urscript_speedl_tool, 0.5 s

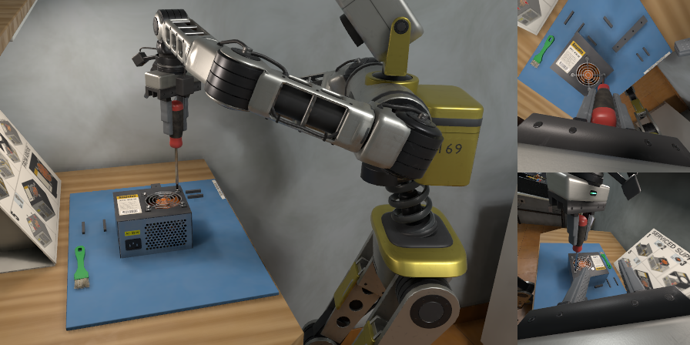R -219 341 1211, -20 33 -92, -88 -48 1, 52. L -169 365 1085, -1 100 0, 65 1 76, 29. Base. Camera 612, 1 40 92, 100 -2 0

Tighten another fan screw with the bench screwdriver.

speedl(in_tool([0.000, 0.000, 0.000, 0.00, 0.00, 0.00]), a=5) # right
rq_move(134) # right
speedl(in_tool([0.001, 0.001, 0.000, -0.01, -0.01, 1.99]), a=5) # left
rq_move(212) # left
set_base([0.000, 0.000, 0.000])
